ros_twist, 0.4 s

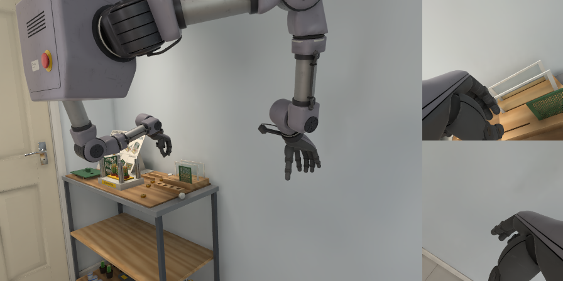R 487 -386 218, 0 0 -100, 100 0 0, 96, tips 15 -12 123, 26 105 124, 5 106 125, -16 106 122, -40 102 103. L 567 359 190, 11 3 -99, -97 -23 -12, 14, tips 15 -32 124, 22 -62 125, 5 -61 125, -11 -40 66, -27 -38 59. Base. Camera -321 -731 453, 75 65 -14, 65 -76 -4

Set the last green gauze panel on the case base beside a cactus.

right_twist: {linear: {x: 0.000, y: 0.000, z: 0.000}, angular: {x: 0.00, y: 0.00, z: 0.00}}
right_gripper: {position: 0.096}
right_thumb: {thumb_x: 0.000, thumb_y: 0.000, thumb_z: 0.000}
right_index: {index_x: 0.000, index_y: 0.000, index_z: 0.000}
right_middle: {middle_x: 0.000, middle_y: 0.000, middle_z: 0.000}
right_ring: {ring_x: 0.000, ring_y: 0.000, ring_z: 0.000}
right_little: {little_x: 0.000, little_y: 0.000, little_z: 0.000}
left_twist: {linear: {x: 0.049, y: -0.173, z: -0.060}, angular: {x: 0.02, y: -0.04, z: -0.62}}
left_gripper: {position: 0.015}
left_thumb: {thumb_x: 0.000, thumb_y: 0.000, thumb_z: 0.000}
left_index: {index_x: 0.000, index_y: 0.000, index_z: 0.000}
left_middle: {middle_x: 0.000, middle_y: 0.000, middle_z: 0.000}
left_ring: {ring_x: 0.000, ring_y: 0.000, ring_z: 0.000}
left_little: {little_x: 0.000, little_y: 0.000, little_z: 0.000}
cmd_vel: {linear: {x: 0.000, y: 0.000}, angular: {z: 0.000}}
